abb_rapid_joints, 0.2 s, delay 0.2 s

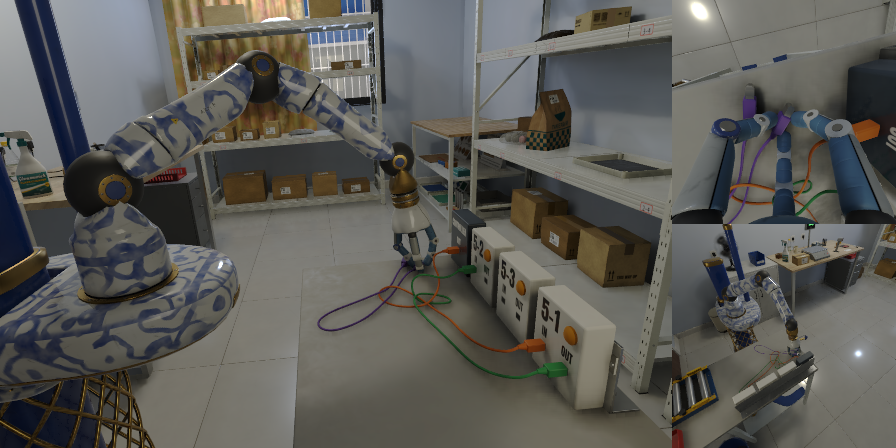R joints -41 58 -31 81 -145 -39 -138, 616 207 817, 19 0 -98, 73 -67 14, 19, tips 0 -17 146, 15 9 147, -16 9 147. Torso joints 538. Base. Camera 409 -656 1224, 2 95 -32, 100 -5 -8
MoveAbsJ [-41.1,58.4,-30.6,81.0,-145.3,-39.2,-137.9], vmax, fine, tool0;
g_MoveTo 19.0;
Set_thumb [0.0,-16.9,146.2];
Set_index [14.8,9.3,146.9];
Set_middle [-15.7,9.2,147.0];
Set_torso [538.1];
Set_base [0.0,0.0,0.0];

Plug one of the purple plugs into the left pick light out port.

MoveAbsJ [-41.5,57.1,-31.2,81.5,-145.9,-40.0,-137.6], vmax, fine, tool0;
g_MoveTo 0.0;
Set_thumb [0.0,1.0,137.0];
Set_index [-1.1,-2.3,136.9];
Set_middle [2.2,-3.4,135.3];
Set_base [0.1,0.0,0.0];
